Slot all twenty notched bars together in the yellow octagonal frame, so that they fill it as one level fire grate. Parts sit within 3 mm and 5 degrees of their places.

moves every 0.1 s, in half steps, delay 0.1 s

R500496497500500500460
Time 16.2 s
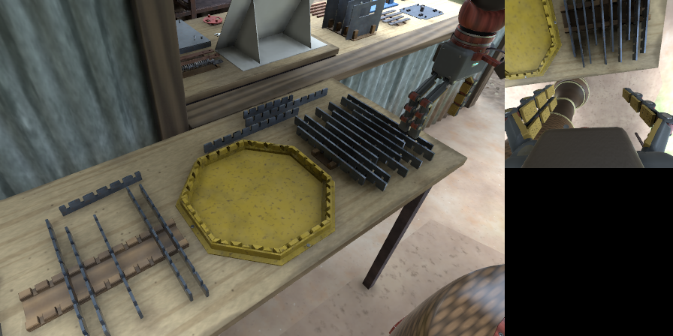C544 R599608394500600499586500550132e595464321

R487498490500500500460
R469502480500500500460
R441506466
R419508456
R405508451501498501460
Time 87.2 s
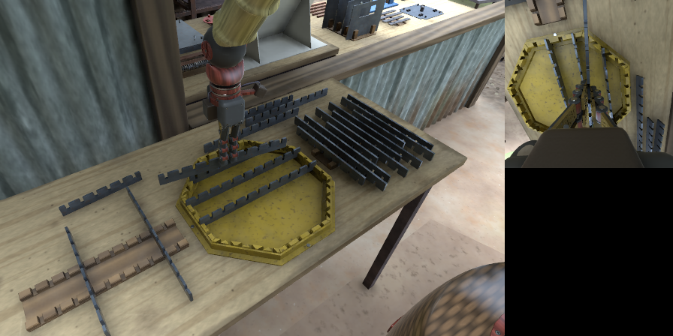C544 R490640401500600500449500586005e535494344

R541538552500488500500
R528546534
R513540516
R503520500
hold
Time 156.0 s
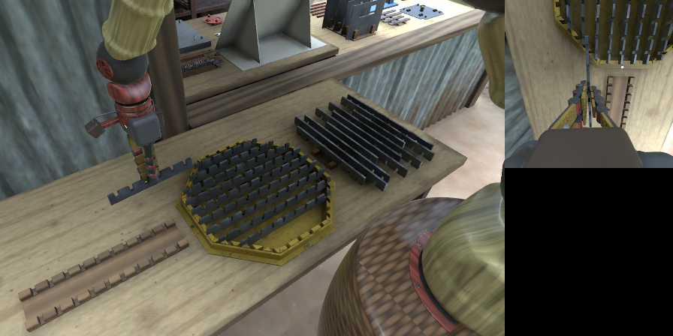C544 R453638379501600501562500422005e509484343

R616496474
R616496477500502497500
R616498474500502497500
R616498474
R616496474500502497500
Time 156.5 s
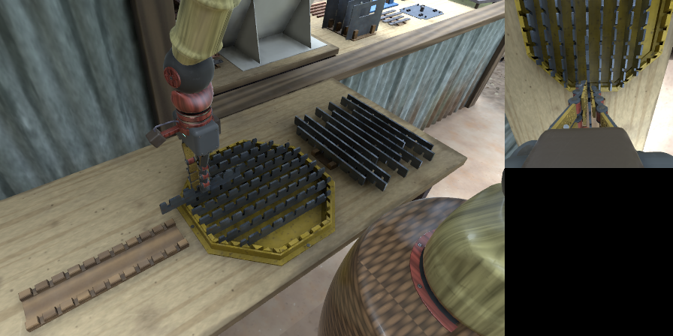C544 R482638373501600500560500420005e522475342

R614496476500504497500
R616496474
R616496474
R617500476501502499500
R613506477
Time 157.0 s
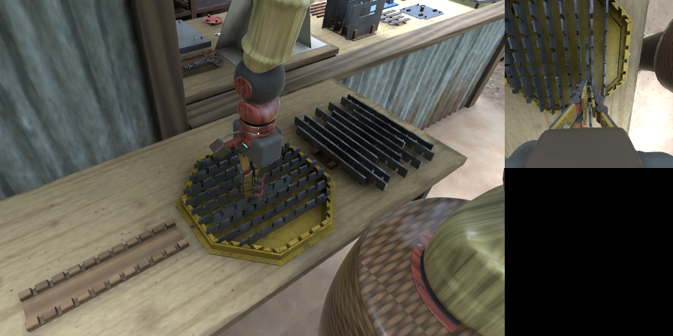C544 R511638367501600501559500419005e536469343

R605522477
R588538480e514528542
R554546489
R521542496
R504526501
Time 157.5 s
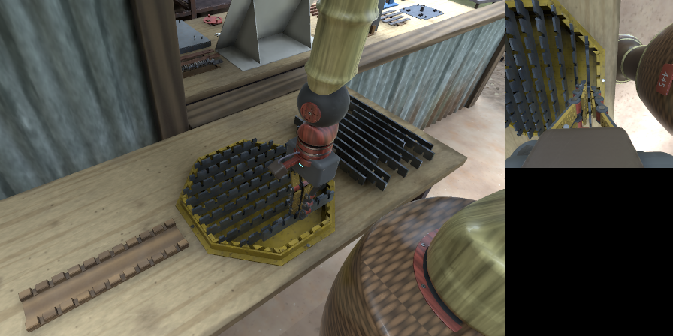C544 R532647362501600501558500419005e541475349

hold
R501496499500500500500
hold
hold
hold
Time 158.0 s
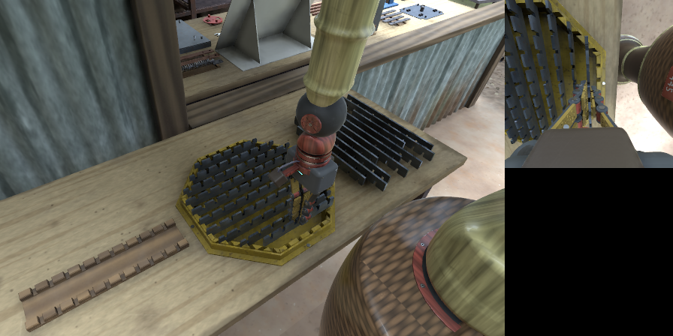C544 R532650362502600501558499419005e540477349

hold
hold
R503496500
R503498500
hold
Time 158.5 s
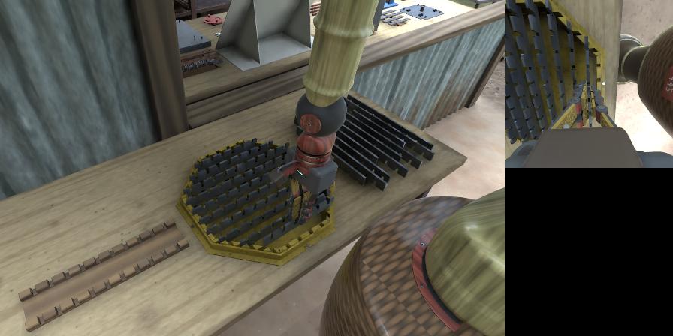C544 R532650362502600501558499419005e540477349

hold
hold
R501504499
R501512499
R504518499499500501500
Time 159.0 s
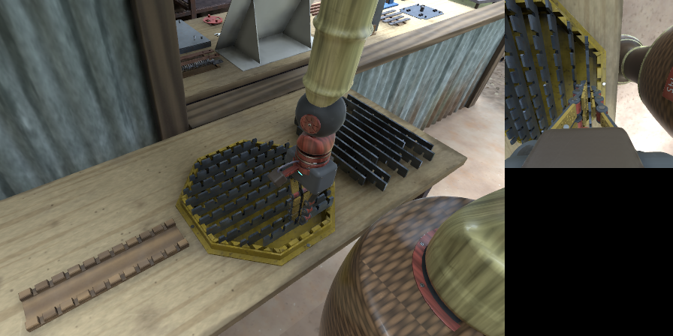C544 R531651362502600500558499419005e540479349

R504514499
R506508494
R507502493501500499500
R499498496
R492498503
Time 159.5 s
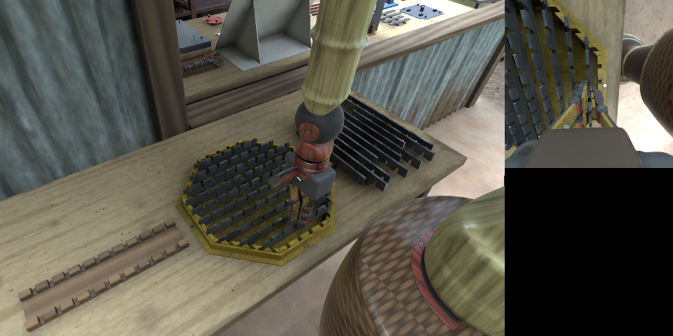C544 R532654362502600501558499419005e541481348

R493500501
R501506499499500501500
R506508497
R508510500499500504500
R506504500
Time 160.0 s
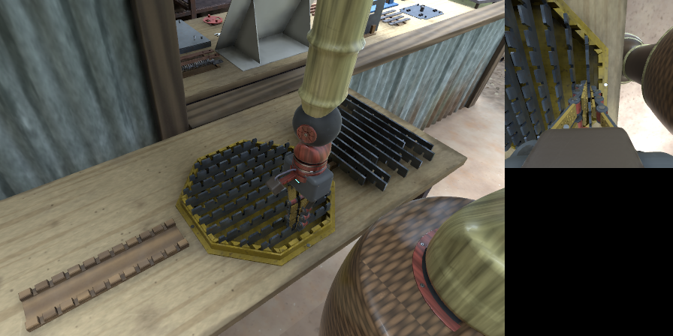C544 R531656362501600500558499419005e538483353

hold
hold
hold
R503500500501500499512
hold
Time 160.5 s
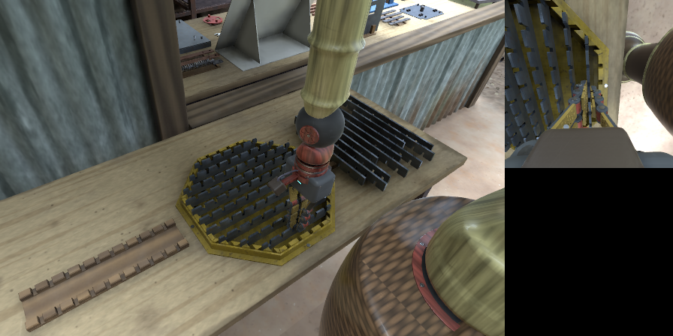C544 R531656362500600499558499419005e538483355

hold
R503500500
hold
hold
hold
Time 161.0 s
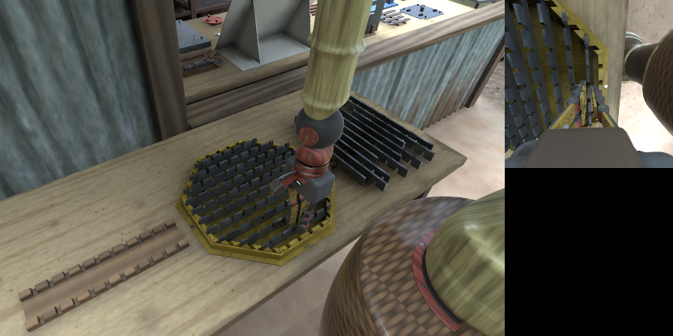C544 R531657362501600499558499419017e538483354

hold
hold
hold
R503474500
R504452501
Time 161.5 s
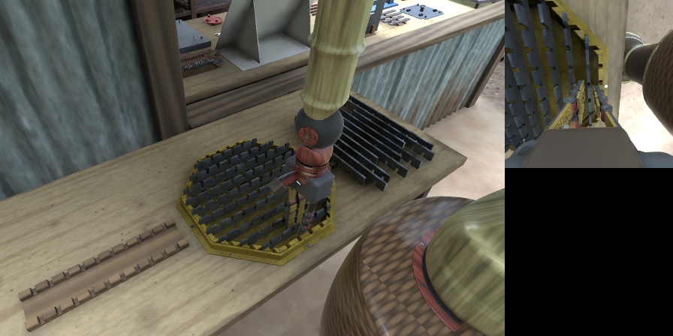C544 R531656362501600499558499419018e538482353

R510444513500492500500
R517448523500482500500
R520458531500476500500
R518472530500476500500
R517482525500478500500
